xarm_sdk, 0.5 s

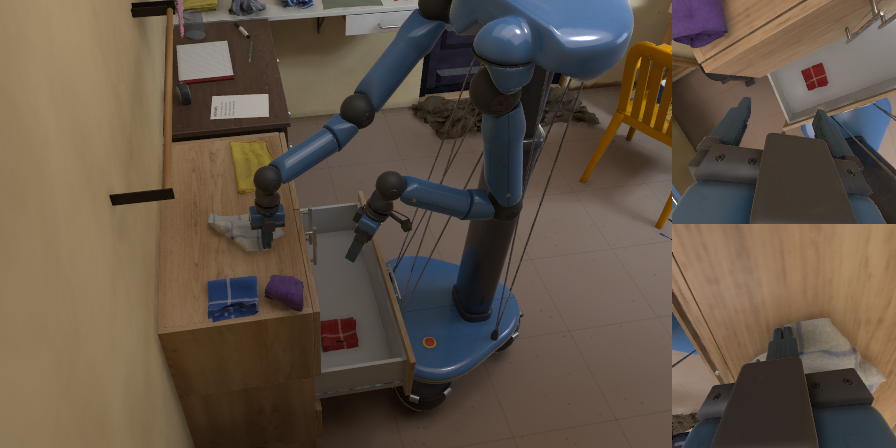R 616 83 815, 9 7 -99, 99 7 9, 2. L 373 200 877, 34 1 -94, -54 -82 -20, 90. Base. Camera 643 1333 2124, -13 -70 -71, -98 17 1
right.set_servo_cartesian([615.6, 83.4, 814.8, 174.6, -3.7, 94.4])
right.set_gripper_position(17)
left.set_servo_cartesian([372.8, 199.6, 876.9, -167.9, -16.0, -36.7])
left.set_gripper_position(810)
base.move(0.0, 0.0, 0.0)

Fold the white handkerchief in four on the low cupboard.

right.set_servo_cartesian([613.8, 77.3, 834.9, 175.6, -1.0, 86.0])
right.set_gripper_position(43)
left.set_servo_cartesian([372.9, 199.6, 876.8, -167.9, -16.0, -36.7])
base.move(0.1, -0.1, 0.0)
